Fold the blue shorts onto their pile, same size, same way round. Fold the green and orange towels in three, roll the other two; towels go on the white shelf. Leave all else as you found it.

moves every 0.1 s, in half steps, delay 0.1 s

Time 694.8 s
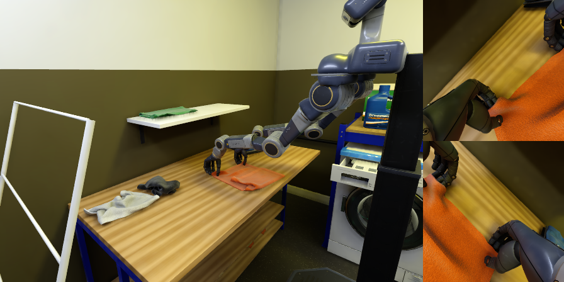C516 R541637584504600497417505556022t515524625i521563625m504560626r488560622l472561609e636575549 L499636548503600497556496417023t515476625i521438626m504439625r487443622l472438609e563572471

Ri500495500m500494500r500495500l500495500 Li500507499m500505500r500506500l500505500
Ri500495500m500494500r500495500l500495500 Lm500505500r500506500l500505500
Rt500502500i500494500m500494500r500495500l500495500 Lt500498500i500504500m500505500r500506499l500505500
Ri500494499m500494499r500495500l500495500 Li500504500m500505500l501505500
Ri500493499m500494499r500495500l500495500 Li500504500m500505500l501505500
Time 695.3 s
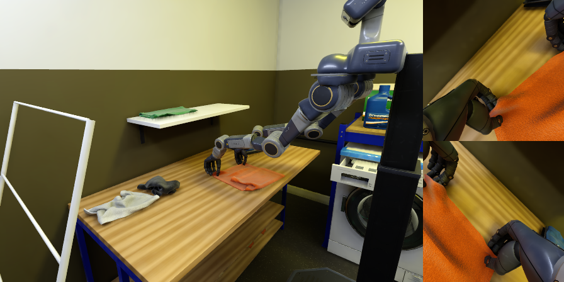C516 R541637584504600498417504556014t515524624i521556626m504551626r488552622l472553609e636575549 L499636548503600497556496417016t515477624i521446625m504447625r487452621l472446609e563572471

Ri500494500r500495500l500496500 Li500504500m500505500l500505500
Ri500495500m500497500 Li500504500m500505500
Ri500494498 Li500504499m500504500
Rt501515497i500493497m500497498 Lt501488499i499503499m500502499
Rt502525494i499489496m501494497 Lt502477495i499507497m500504497
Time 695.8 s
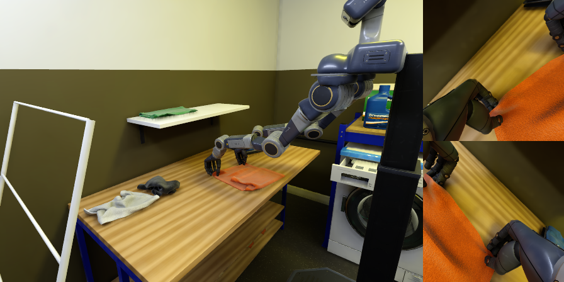C516 R541637584504600498417505556006t515526624i521547624m504547625r488547622l472549609e636575549 L499636548503600497556496417009t515476625i521452625m504453625r487453621l472451609e563572471

Rt503532489i499488494m501493496 Lt503468490i498511495m500506496
Rt503529489i498487494m501493496 Lt503469488i498513494m501508496
Rt504528489i500486494 Li500514494
hold
Rt503527489 Lt503469488i497514493m500509496
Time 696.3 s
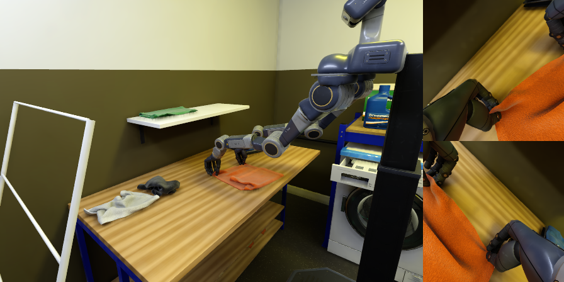C516 R541637584504600498417504556000t515533623i520546624m506547625r488547622l472549609e636575549 L499636548503600497556496417002t515470624i520453624m505452625r487453621l472451609e563572471

Ri499487494 Li499515493
hold
Rt503524490
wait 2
R506494498501500502500 L506496491501500502500
R509482496502498503500i498488494 L509484486502500503500
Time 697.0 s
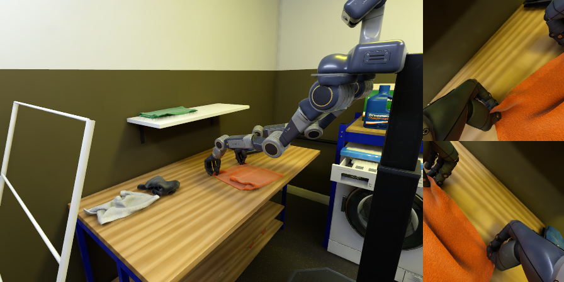C516 R541636584503600498417504556000t515537623i521544624m506546625r488547622l472549609e637575548 L499636548502600497556496417002t515469624i520453625m505453626r487453621l472451609e564573470

R510466493504496505500 L513466480505500504500
R513450490505496506500 L515450476508498504500
R514442489506496508500 L518442474509498506500
R514440489507496510500e528506501 L519440476510498507500t504469488
R513440490506496511500 L516438478510500507500
